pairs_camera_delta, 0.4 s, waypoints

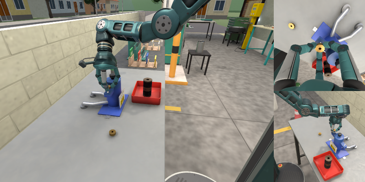R -131 -21 663, -1 87 49, 3 -49 87, 21, tips 0 -17 152, 18 10 152, -16 9 151. Base. Camera 461, 1 -87 -49

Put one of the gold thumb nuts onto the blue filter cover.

position x=-2 y=+1 z=+1 rotation rx=+0.0 ry=+0.1 rz=-0.1 grip=-15 thumb thumb_x=+1 thumb_y=+13 thumb_z=-6 index index_x=-17 index_y=-12 index_z=-9 middle middle_x=+15 middle_y=-7 middle_z=-7
